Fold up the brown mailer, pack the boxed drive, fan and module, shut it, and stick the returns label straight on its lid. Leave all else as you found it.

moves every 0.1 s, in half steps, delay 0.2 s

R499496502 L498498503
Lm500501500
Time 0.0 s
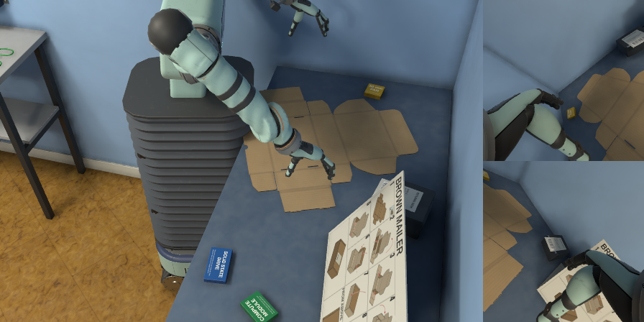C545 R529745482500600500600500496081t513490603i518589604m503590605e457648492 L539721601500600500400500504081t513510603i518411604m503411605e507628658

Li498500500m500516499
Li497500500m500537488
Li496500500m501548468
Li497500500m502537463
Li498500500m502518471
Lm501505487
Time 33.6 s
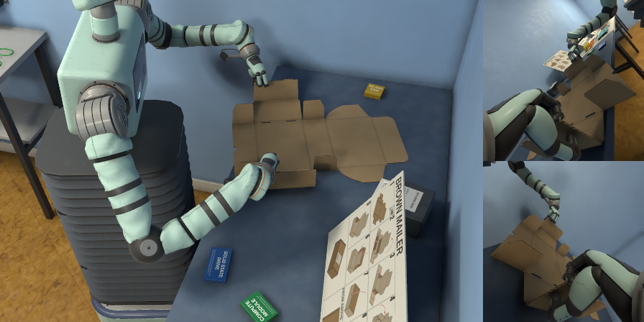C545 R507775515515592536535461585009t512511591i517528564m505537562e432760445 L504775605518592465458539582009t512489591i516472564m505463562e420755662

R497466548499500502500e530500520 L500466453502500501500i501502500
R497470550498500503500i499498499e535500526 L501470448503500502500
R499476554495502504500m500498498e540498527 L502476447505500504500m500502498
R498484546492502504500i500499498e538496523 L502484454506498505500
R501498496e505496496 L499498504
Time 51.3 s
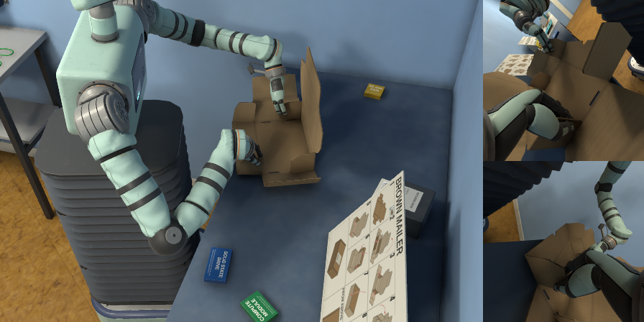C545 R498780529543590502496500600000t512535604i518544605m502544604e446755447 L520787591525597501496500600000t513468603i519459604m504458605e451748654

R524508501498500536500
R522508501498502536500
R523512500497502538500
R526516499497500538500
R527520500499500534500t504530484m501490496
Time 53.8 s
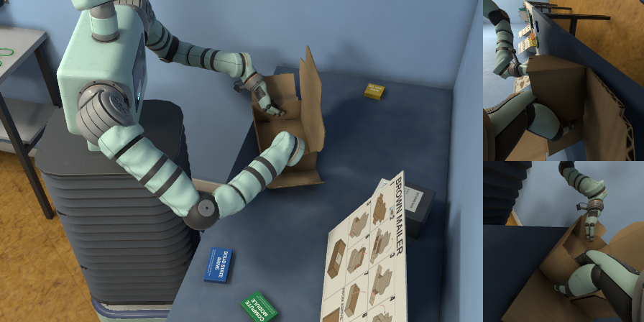C545 R514790530500600500496500600000t512535604i518544605m502544605e464748458 L519787591575566503496500600000t515467603i515458604m503458605e426762652

hold
R500498500500500500500m502490494
hold
hold
R497498500
R499498502 Lt505474486i500514493
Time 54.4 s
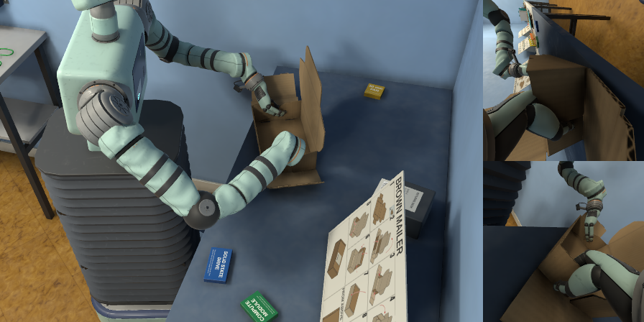C545 R514790530499600500496500600000t513535604i518545605m506544605e464748459 L519787591575566503496500600000t514467603i516457605m503458605e426762652

R500498500
Rm497489494 L499504502
hold
hold
Rt502517493i499490496m500494497
Rt501502500i500499500m502499500 Lt504474486m502515490
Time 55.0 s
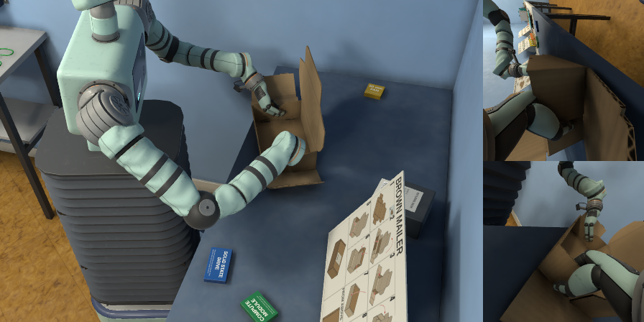C545 R514790530499600500496500600000t513535605i518545605m505544605e464748459 L519787591575566503496500600000t514467603i517457605m503458605e426762652

Rt500499500i500501500m502501500
Rt500499500i500502500m501502500
Rt500499499i500502499m501503499
Rt500498500i500503500m501503500
Rt500491499i500509500m500508500
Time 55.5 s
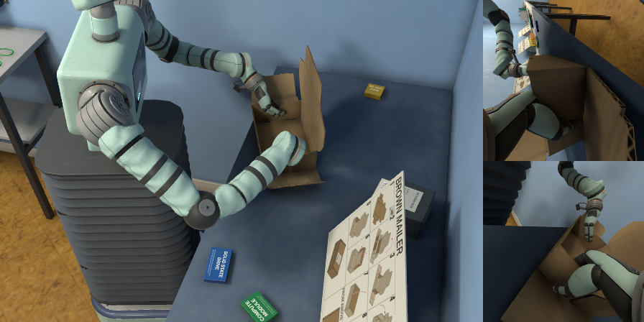C545 R514790530499600500496500600002t513532605i519547605m506546606e464748459 L519787591575566503496500600000t514467603i517457605m503458605e426762652

Rt500487499i499513500m499511500
Rt500490500i499509501
Rm498506500
Rt499498500 Lt503475487
hold
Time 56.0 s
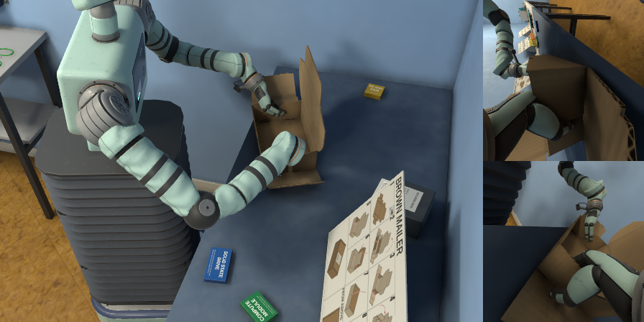C545 R514790530499600500496500600024t513521604i518559605m505557605e464748459 L519787591575566503496500600000t514467603i517457605m503458605e426762652

R497480500t499498500
R494446498
R497424480t500499500
R508426453503500500500
R516434432506500499500
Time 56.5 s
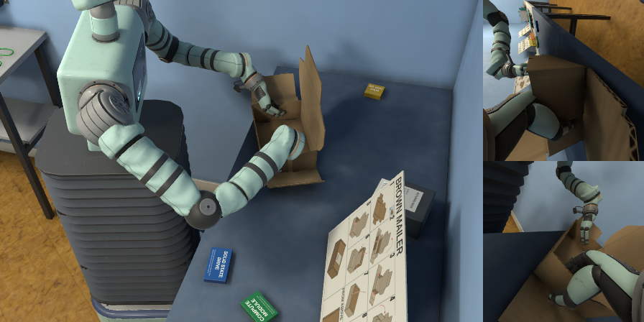C545 R513782529500600500496500600026t512520604i518559606m504558605e465745457 L519787591575566503496500600000t514467603i517457605m503458605e426762652

R519442422507502500500
R520446417506502502500i500499499 Lt503475487m501516489
R521446418504502501500
R516456435504502501500
R508478469
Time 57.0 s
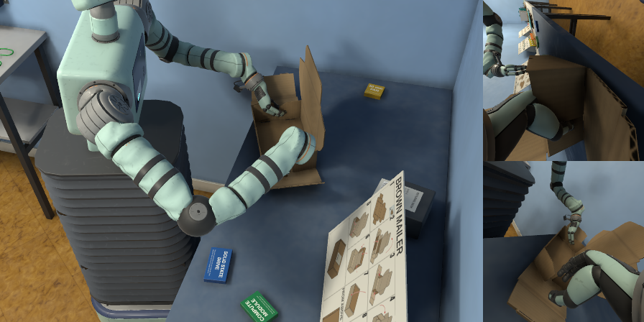C545 R518765509500600506498494600026t512520604i518558605m504558605e464735444 L519787591575566503496500600000t514467603i517457605m504458605e426762652

hold
hold
hold
hold
hold
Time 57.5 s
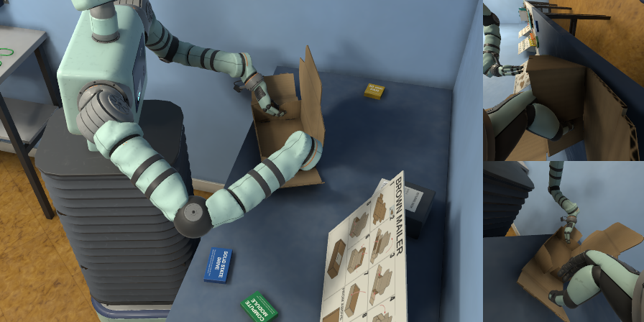C545 R520761503500600507499493600026t513520604i518558605m504558605e462731440 L519787591575566503496500600000t514467603i517457605m504458605e426762652

hold
R498498503
Lt502475487
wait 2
R503514460501500498500t500495500i500506500m499506500
R507532420503500500500t500489500i500511500m499511500
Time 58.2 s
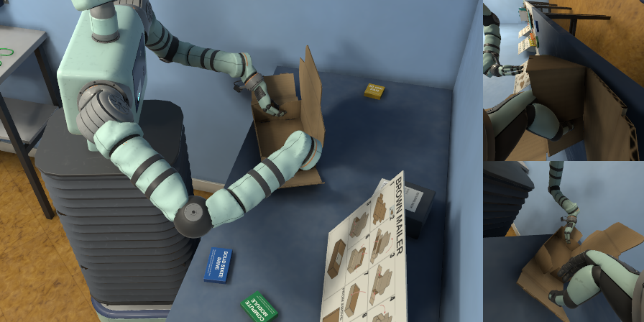C545 R520762503500600507499493600026t513520604i518558605m504558605e462731440 L519787591575566503496500600000t514467603i517457605m504458605e426762652

R506546412504500501500t500490500
R505556426504500501500i500507500
R503576460
R500582497501500498500
R496538532508500499500
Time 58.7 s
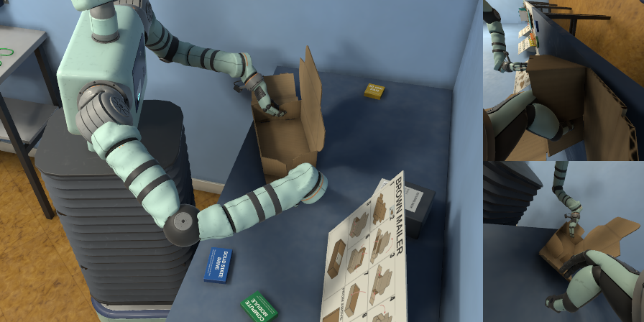C545 R522772486499599511499489599046t512510604i518568605m503569605e457734436 L519787591575566503496500600000t514467603i517457605m504458605e426762652

R492486554517500500500
R493462562521500498500
R493458562523500500500
R492462564524500501500m501501500
R492468567527500500500 Lt501475487m501516488
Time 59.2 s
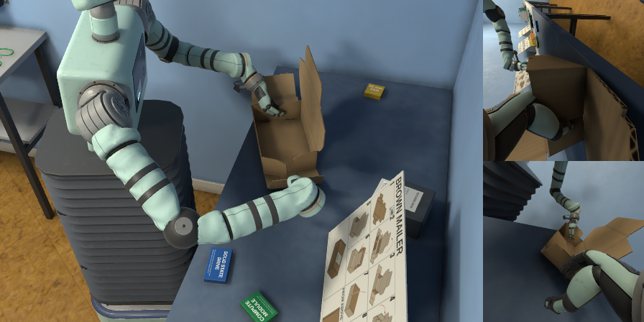C545 R521780492499598520498480598048t512509604i518570605m503569605e455741441 L519787591575566503496500600000t514467603i517457605m504458605e426762652

R492474567532500501500
R492478567534500501500
R493486570533500500500 L499506502500500497500
R492492571528500499500 L499504502
R490502573522500501500
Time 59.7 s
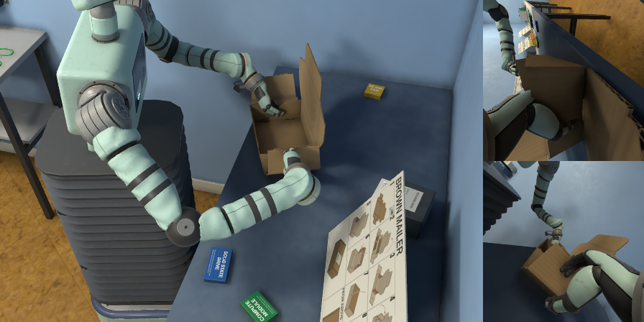C545 R519771511499589546499454589048t512509604i518569605m504569605e455748447 L519787591576565503496500600000t513467603i517457605m503459605e426762652

R493514572514500501500
R499532562504500498500
R502544547493500500500i500501501
R504532528480500500500
R502514514471500498500m499499500
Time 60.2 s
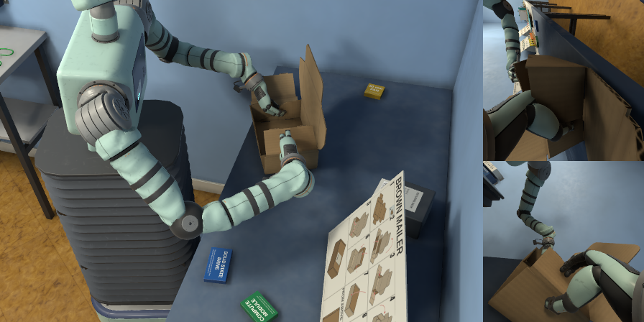C545 R518773532499577563499437577048t512509604i518570605m504570605e455756459 L519787591575566504496500600000t513467603i517458605m503459605e426762651

R500506510466500499500i500499499
R499504512464500501500
R497506510466500499500i500499499
R498508509464500498500
R500508507466500499500
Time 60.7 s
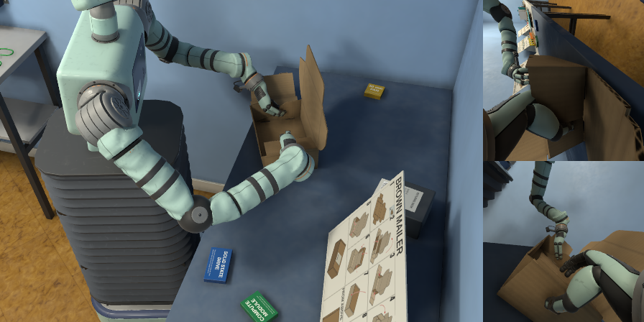C545 R519779536499590544498456590049t512509604i518570605m503570605e461752460 L519787591575566504495499600000t513467603i517458605m503459605e426762651

R498508506466500499500
R498510506466500499500
R500508507468500499500m500498501
R499504504480500500500
hold
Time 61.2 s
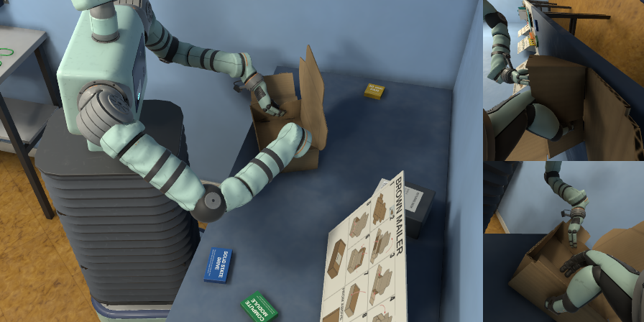C545 R518782537500600509498491600048t512509604i518569605m503570605e469744461 L519787591575566504495499600000t513467603i517458605m503459605e426762651

Rm501499500
hold
Rt500503500i500497500 Lt500475488i499513494m502516488
R498502499498498499500t500505500i500495500
R498504499500494497500t500505500
R500504497500492497500t500505500i500498500
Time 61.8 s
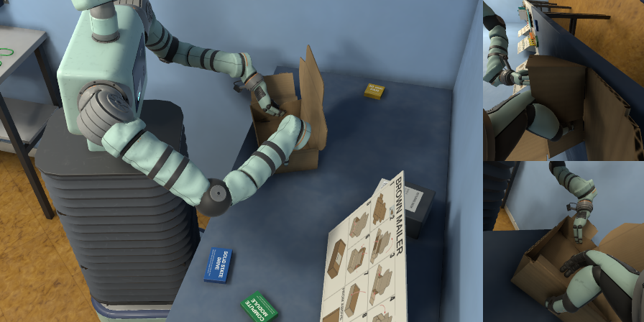C545 R519783538500600500498500600047t512509604i518569605m504570606e471742463 L519787591575566504495500600000t513467603i517458605m503459605e426762651

R500506497500494497500t500506499i500497500m500497499
R500506497500494497500i500496500
R498508496500494497500
R499512494501494496500t500504500i500495500
R500516493499496494500t500503500e489516504
